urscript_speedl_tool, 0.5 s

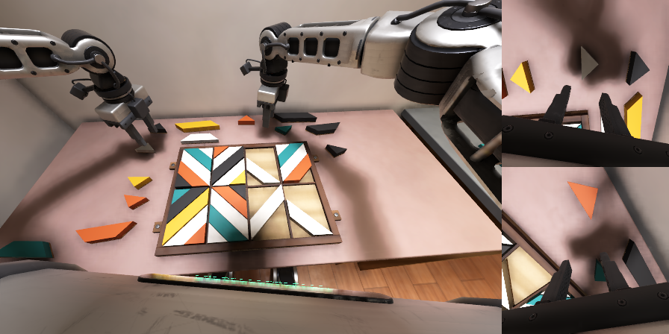R 57 353 441, 0 100 0, 35 0 94, 45. L -298 340 352, 0 100 0, 25 0 97, 45. Base. Head 4 55. Camera 414, 0 82 57, 100 0 0

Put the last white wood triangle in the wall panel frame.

speedl(in_tool([0.000, 0.000, 0.000, 0.00, 0.00, 0.00]), a=5) # right
rq_move(152) # right
speedl(in_tool([0.064, 0.002, 0.063, 0.00, 0.00, -0.40]), a=5) # left
rq_move(152) # left
set_base([0.000, 0.000, 0.000])
set_head([0.00, 0.00])
